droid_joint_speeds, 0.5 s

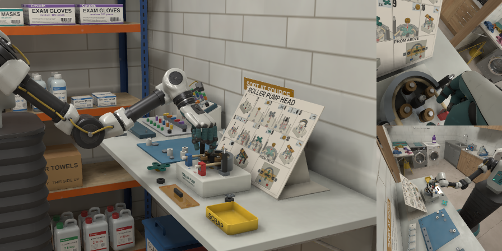R joints 42 5 75 -29 -98 54, 577 -360 124, 0 0 -100, 41 -91 0, 21, tips 15 22 125, 15 73 125, 6 43 74, -10 40 66, -21 40 59. Torso joints 433. Base. Camera -99 -1666 554, 42 88 -24, 90 -43 0

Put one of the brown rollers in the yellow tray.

[-0.07, -0.01, -0.05, 0.00, 0.10, 0.06, 0.84, 0.000, 0.004, -0.001, 0.000, -0.002, -0.001, 0.000, 0.000, 0.001, 0.000, 0.000, 0.002, 0.000, 0.000, 0.000, 0.000, 0.000, 0.000, 0.000]
